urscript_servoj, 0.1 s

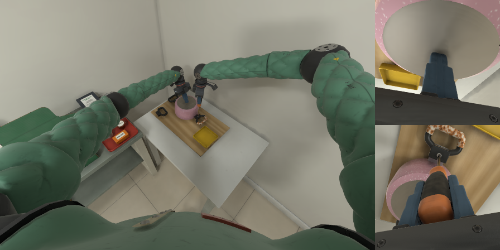R joints 84 18 -114 76 90 -63 -26, 857 -12 948, -1 0 -100, -100 8 1, 29. L joints 59 14 -70 44 -94 82 73, 926 78 865, -28 -32 -91, 76 -65 0, 0. Torso joints 912. Base. Head 5 53. Camera 139 6 1662, 59 5 -81, 8 -100 0
servoj([1.4577, 0.3154, -1.9882, 1.3315, 1.5694, -1.1052, -0.4482]) # right
rq_move(188) # right
servoj([1.0338, 0.2454, -1.2266, 0.7602, -1.6467, 1.4396, 1.2683]) # left
rq_move(255) # left
set_torso([0.912])
set_base([0.000, 0.000, 0.0000])
set_head([0.0817, 0.9337])

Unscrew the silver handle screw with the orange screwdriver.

servoj([1.4564, 0.3128, -1.9893, 1.3311, 1.5612, -1.1009, -0.8978]) # right
rq_move(255) # right
servoj([1.0288, 0.2415, -1.2282, 0.7520, -1.6502, 1.4296, 1.2638]) # left
set_torso([0.911])
set_base([0.000, 0.000, -0.0002])
set_head([0.0805, 0.9324])
